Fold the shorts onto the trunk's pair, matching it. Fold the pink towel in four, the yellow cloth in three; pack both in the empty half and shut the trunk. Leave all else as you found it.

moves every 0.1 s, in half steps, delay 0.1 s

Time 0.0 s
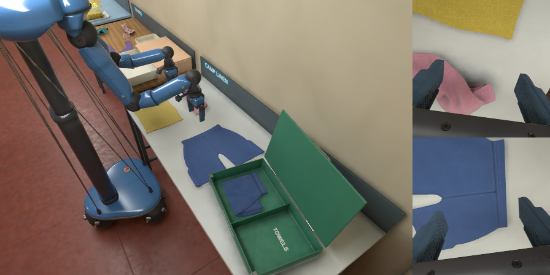C544 R479722522500600500443500582094e404689512 L436740621500600500443500582094e357682606

hold
R502496493500504500500
R507490480500512497500
R511486472501516494500
R511486469501518494500
R512486466499520496500
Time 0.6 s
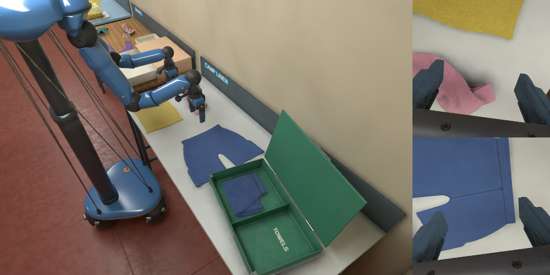C544 R481720517503600500451501587094e404689511 L436740621500600500443500582094e357682606

R512484463499520496500
R514482462498522494500
R514480459500524493500
R515478454500526493500
R517476450500528493500
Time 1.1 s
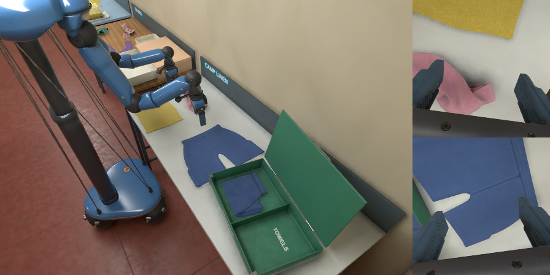C544 R485715506508600499471503596094e406688509 L436740621500600500443500582094e357682606

R517474447500530493500
R518474444500532493500
R519474443500532493500
R521472442498532491500
R518472441498534491500
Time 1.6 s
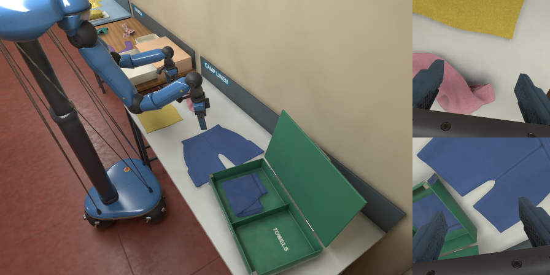C544 R490708491514599495501505600094e411686504 L436740621500600500443500582094e357682606

R518474441500534493500
R518474444500532493500
R517476447498530491500
R517476450498528491500
R517478452500526493500
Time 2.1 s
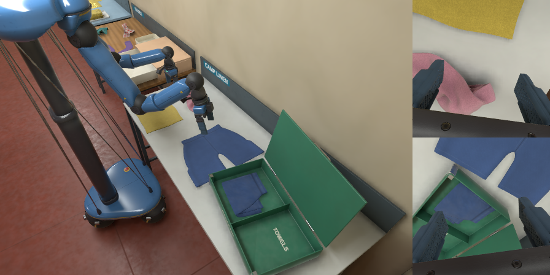C544 R496701474520597489534504594094e417683498 L436740621500600500443500582094e357682606

R515478456501524494500
R511480459501522494500
R512482463498522494500
R510486467499520496500
R509484468499518496500
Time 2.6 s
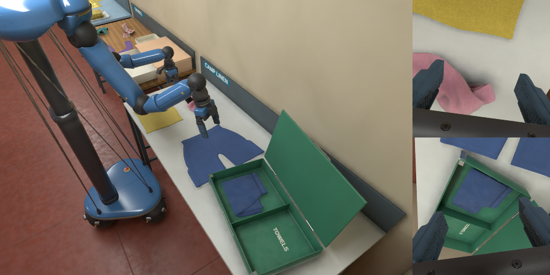C544 R499696464522596485552502585094e420680494 L436740621500600500443500582094e357682606

R510484470499516496500
R506490478499512496500
hold
hold
hold
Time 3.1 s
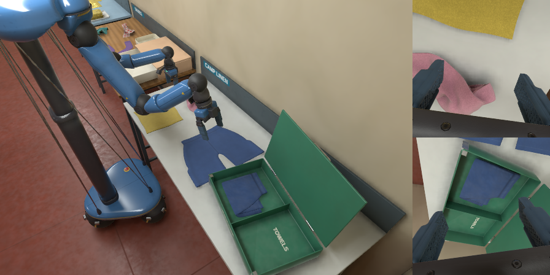C544 R501694458523596482561500579094e422678492 L436740621500600500443500582094e357682606

hold
R504526499507500510500
R509552496513500518500
R511562494516500521500
R511560494516500521500
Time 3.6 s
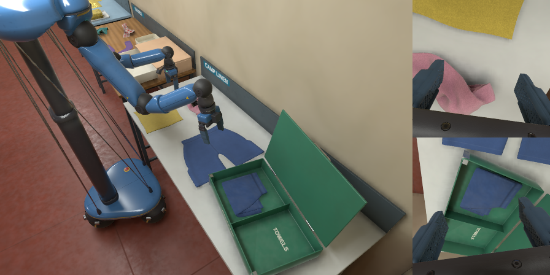C544 R502703458513599490561500579094e426675490 L436740621500600500443500582094e357682606

R509560496516500521500
R506554495515500516500
R502530499510500510500
R500508500502500503500
hold
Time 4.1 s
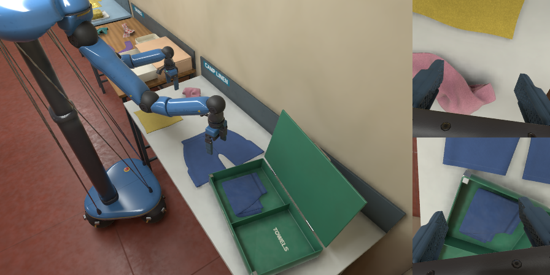C544 R504714457499600500561500579094e431670486 L436740621500600500443500582094e357682606

hold
hold
hold
R497502500500492500466 L496500501500504500466
R492504499500484500500 L490500503500510500500
